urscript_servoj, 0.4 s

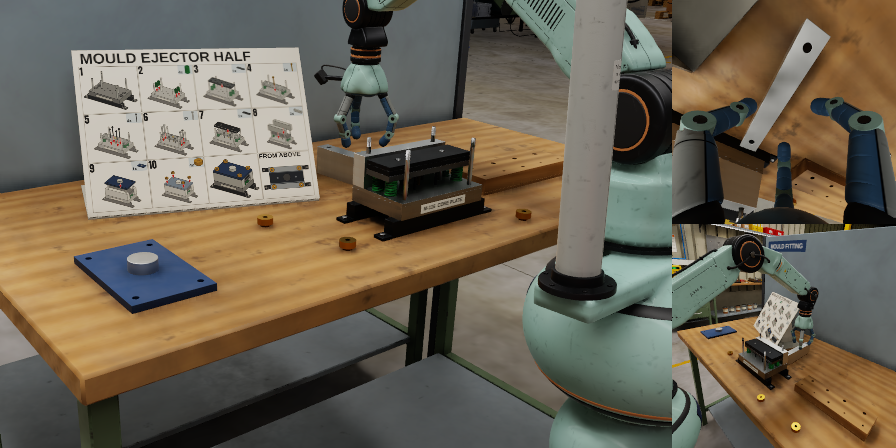R joints 4 45 70 0 61 81, 617 -45 993, -1 0 -100, 8 -100 0, 69, tips 0 -43 147, 37 21 146, -37 21 147. Torso joints 318. Base. Camera -540 973 1380, 72 -60 -35, -63 -78 4
servoj([0.0715, 0.7883, 1.2218, 0.0039, 1.0664, 1.4128])
rq_move(131)
set_thumb([0.000, -0.043, 0.147])
set_index([0.037, 0.021, 0.146])
set_middle([-0.037, 0.021, 0.147])
set_torso([0.318])
set_base([0.000, 0.000, 0.0000])

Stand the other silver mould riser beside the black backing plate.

servoj([0.0707, 0.7914, 1.2275, 0.0038, 1.0562, 1.4123])
rq_move(130)
set_base([0.000, 0.000, 0.0001])
